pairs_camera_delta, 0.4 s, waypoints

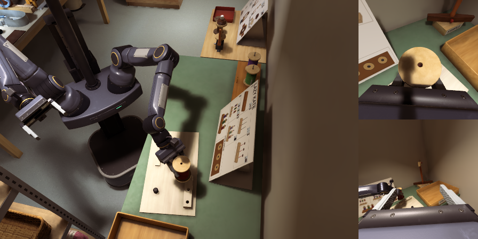R -457 17 877, 78 52 -35, -62 70 -36, 110. L 11 205 1021, 49 83 26, -76 56 -35, 52. Camera 1089, -6 -59 -81

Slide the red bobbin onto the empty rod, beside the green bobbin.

R: position x=+0 y=+0 z=+0 rotation rx=-0.1 ry=+0.0 rz=+0.1 | L: position x=+80 y=-136 z=-2 rotation rx=-0.7 ry=-5.0 rz=-6.6 grip=-10
